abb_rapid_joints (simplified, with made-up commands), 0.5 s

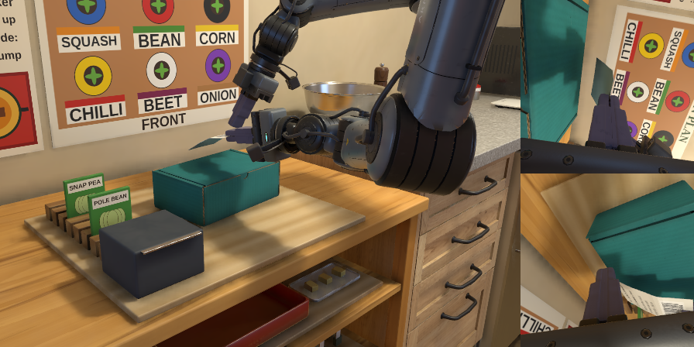R joints 61 18 -72 63 -56 -23 41, 633 -40 167, 31 31 -90, -93 28 -23, 0. L joints 5 8 -51 85 47 -11 -78, 553 52 167, 99 -2 -17, 17 0 99, 0. Torso joints 777. Base. Camera -111 760 406, 61 -73 -31, -76 -65 1
T_ROB_R: MoveAbsJ [60.7,17.8,-71.6,63.4,-55.6,-23.3,40.6], v10, fine, tool0;
T_ROB_R: g_MoveTo 0.0;
T_ROB_L: MoveAbsJ [4.6,7.7,-50.8,84.7,46.9,-10.5,-78.1], v10, fine, tool0;
T_ROB_L: g_MoveTo 0.2;
Set_torso [777.0];
Set_base [0.0,0.0,0.0];

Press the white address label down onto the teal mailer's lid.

T_ROB_R: MoveAbsJ [60.4,10.0,-73.2,55.2,-52.2,-23.9,38.9], v150, fine, tool0;
T_ROB_L: MoveAbsJ [4.3,6.9,-50.4,79.8,45.8,-8.2,-75.0], v80, fine, tool0;
T_ROB_L: g_MoveTo 0.4;
Set_base [-0.1,-0.1,0.0];
